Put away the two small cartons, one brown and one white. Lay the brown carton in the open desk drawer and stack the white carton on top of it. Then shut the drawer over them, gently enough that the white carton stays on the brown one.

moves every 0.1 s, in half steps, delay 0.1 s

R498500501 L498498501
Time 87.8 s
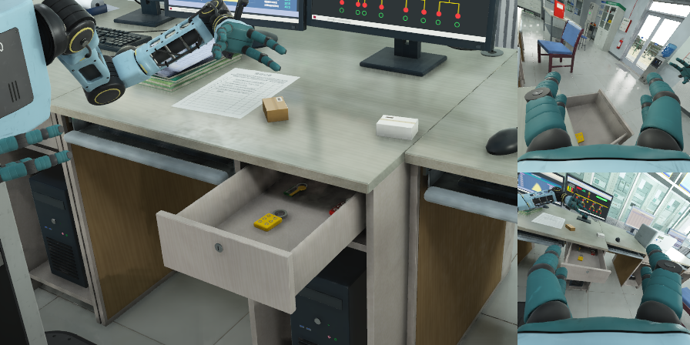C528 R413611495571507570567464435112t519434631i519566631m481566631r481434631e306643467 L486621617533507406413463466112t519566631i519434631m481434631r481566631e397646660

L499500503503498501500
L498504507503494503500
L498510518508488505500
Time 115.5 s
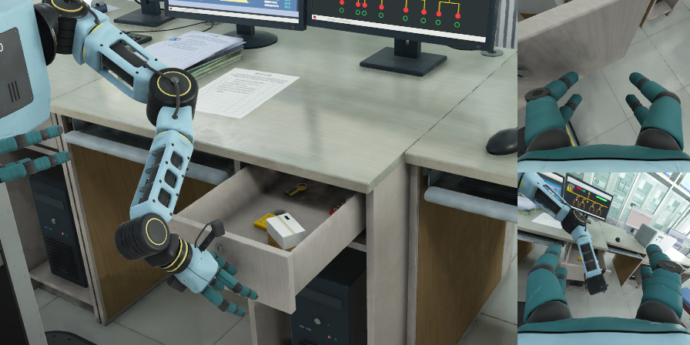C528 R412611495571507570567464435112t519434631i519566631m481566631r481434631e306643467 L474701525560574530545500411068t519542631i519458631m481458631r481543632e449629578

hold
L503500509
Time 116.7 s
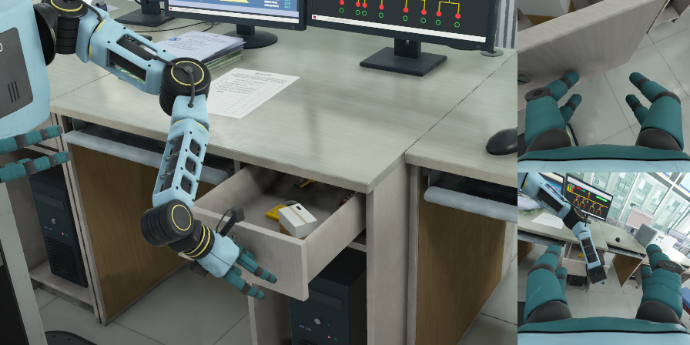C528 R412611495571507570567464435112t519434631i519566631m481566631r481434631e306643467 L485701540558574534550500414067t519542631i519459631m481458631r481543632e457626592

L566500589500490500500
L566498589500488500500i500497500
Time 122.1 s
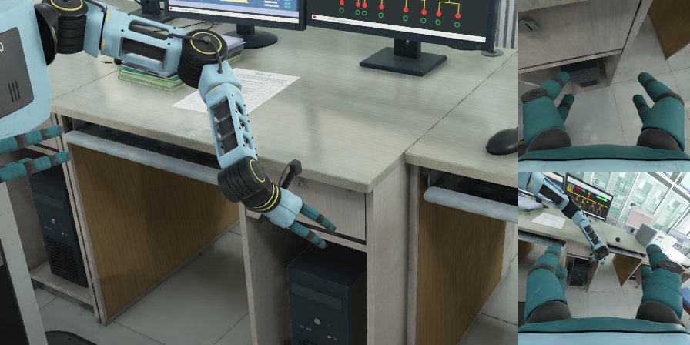C528 R412611495571507570567464435112t519434631i519566631m481566631r481434631e306643467 L508697571550574545567500426092t519554631i519446631m481446631r481554631e462621611

hold
hold
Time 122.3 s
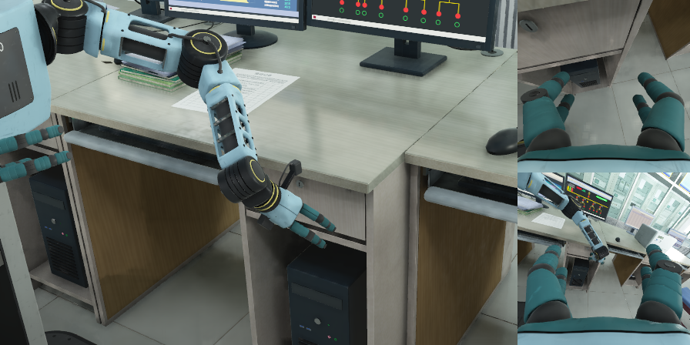C528 R412611495571507570567464435112t519434631i519566631m481566631r481434631e306643467 L508697571550574545567500426092t519554631i519446631m481446631r481554631e462621611

hold
hold
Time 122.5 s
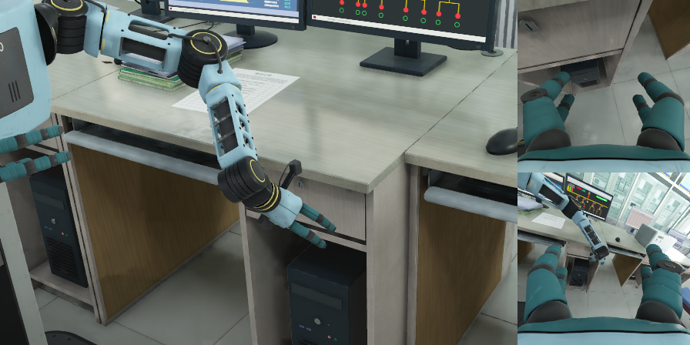C528 R412611495571507570567464435112t519434631i519566631m481566631r481434631e306643467 L508697571550574545567500426092t519554631i519446631m481446631r481554631e462621611

hold
hold
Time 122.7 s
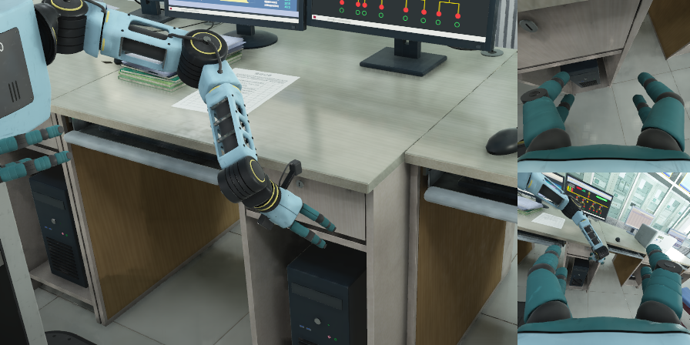C528 R412611495571507570567464435112t519434631i519566631m481566631r481434631e306643467 L508697571550574545567500426092t519554631i519446631m481446631r481554631e462621611

done
